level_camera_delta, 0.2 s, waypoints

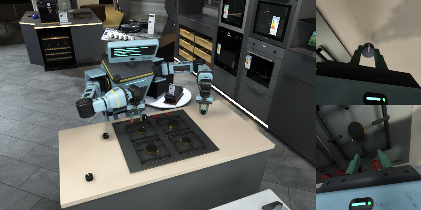R -144 871 1351, 1 100 -3, -97 0 -26, 51. L 321 886 1486, 0 100 -1, 97 0 -25, 35. Base. Camera 1812, 0 49 87, 100 0 0

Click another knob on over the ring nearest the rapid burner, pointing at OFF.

R478499451498498500500 L484498502500519500488 B500500500
